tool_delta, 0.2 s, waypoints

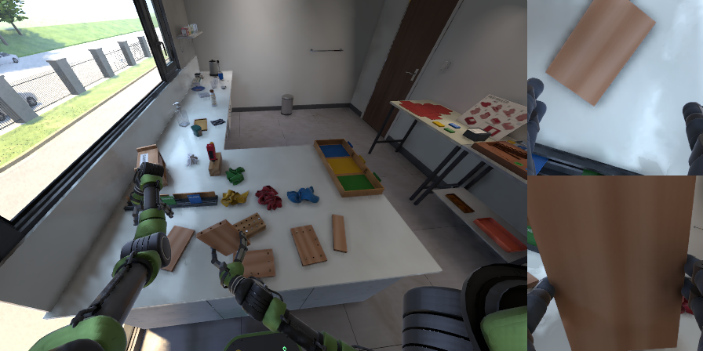R -141 671 320, -28 2 96, 90 -36 26, 113, tips 0 -64 146, 12 66 147, -12 66 147. L -505 700 452, 9 96 -25, -95 1 -31, 126, tips 0 75 146, 12 -74 147, -12 -74 146. Base. Head -6 43. Camera 1688, 0 69 73, 100 0 0

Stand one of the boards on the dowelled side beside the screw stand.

R507526493492529477485t500545499i500463502m500462501 L500500500t500500500i500500500m500500500 B500500500
